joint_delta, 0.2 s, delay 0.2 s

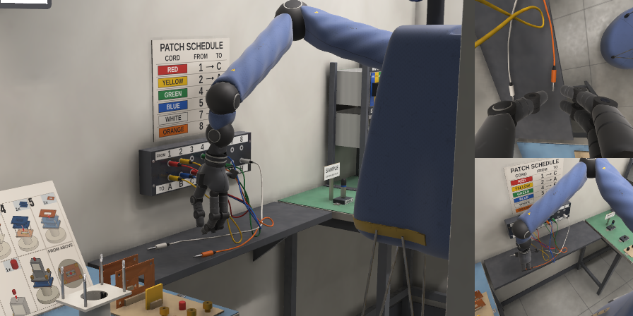R joints 108 7 -118 113 -63 -4 29, 655 99 925, 20 0 -98, -95 26 -19, 22, tips 0 -23 177, 15 21 178, -15 21 178. Torso joints 722. Base. Camera -635 1636 1481, 60 -78 -18, -79 -61 0

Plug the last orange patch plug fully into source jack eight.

R450519480438522556413500t500500500i500500500m500500500 B500500500
